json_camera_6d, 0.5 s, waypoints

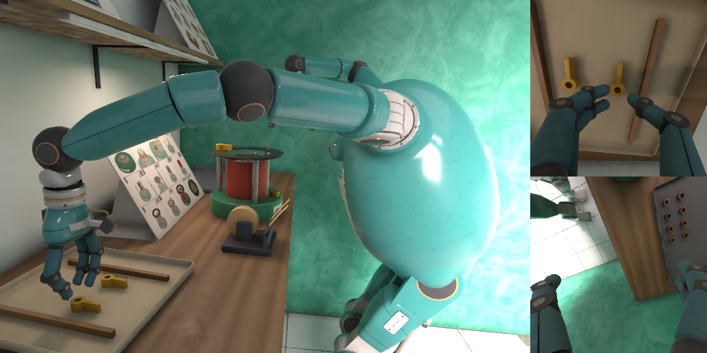R 103 -193 1327, -3 97 24, -91 -13 39, 126, tips 0 -86 139, 12 85 140, -12 84 140. L -327 185 583, -4 97 25, -16 24 -96, 23, tips 0 21 145, 12 -20 147, -12 -20 147. Base. Camera 386, 4 -97 -24
{"right": {"position": [0.103, -0.193, 1.327], "rotation": [-0.412, 0.211, -0.886, -0.911, -0.125, 0.394], "gripper": 0.126, "thumb": [0.000, -0.086, 0.139], "index": [0.012, 0.085, 0.140], "middle": [-0.012, 0.084, 0.140]}, "left": {"position": [-0.327, 0.185, 0.583], "rotation": [0.986, 0.079, -0.144, -0.159, 0.240, -0.958], "gripper": 0.023, "thumb": [0.000, 0.021, 0.145], "index": [0.012, -0.020, 0.147], "middle": [-0.012, -0.020, 0.147]}, "base": [0.000, 0.000, 0.000]}

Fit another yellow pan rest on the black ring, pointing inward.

{"right": {"position": [0.103, -0.193, 1.327], "rotation": [-0.412, 0.211, -0.886, -0.911, -0.125, 0.394], "gripper": 0.126, "thumb": [0.000, -0.086, 0.139], "index": [0.012, 0.085, 0.140], "middle": [-0.012, 0.085, 0.140]}, "left": {"position": [-0.328, 0.214, 0.589], "rotation": [0.986, 0.077, -0.145, -0.160, 0.249, -0.955], "gripper": 0.024, "thumb": [0.000, 0.021, 0.145], "index": [0.012, -0.020, 0.146], "middle": [-0.012, -0.020, 0.146]}, "base": [0.000, 0.000, 0.000]}
